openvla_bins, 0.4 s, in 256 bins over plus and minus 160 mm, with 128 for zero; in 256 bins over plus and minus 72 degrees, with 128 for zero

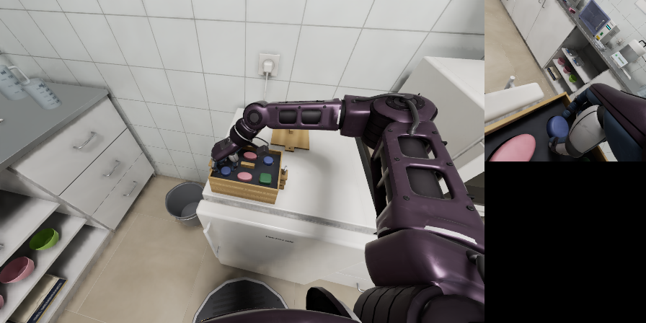R -52 25 541, 0 64 77, -98 16 -14, 21, tips 13 16 105, 12 61 105, 5 38 53, -9 35 47, -18 35 43. Base. Camera 513, 0 -64 -77

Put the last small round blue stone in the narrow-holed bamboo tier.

129 123 122 128 128 128 78 128 128 128 128 128 128 128 128 128 128 128 128 128 128 128 128 128 128
